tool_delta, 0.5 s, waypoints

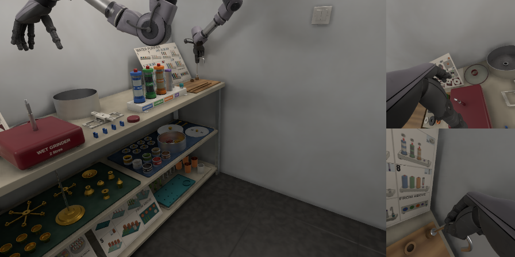R 19 286 1774, 1 100 0, 8 0 100, 1, tips 15 38 124, 21 53 126, 5 54 125, -11 40 65, -27 38 58. L -499 68 825, 0 100 0, 99 0 -17, 96, tips 15 12 123, 26 -105 124, 5 -106 125, -16 -106 122, -40 -102 103. Base. Camera 1252, -1 42 91, 100 3 0

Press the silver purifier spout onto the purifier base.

R499500469500500500499t501509497i499494498m500497498r500500494l500500496 L500500500 B500500500
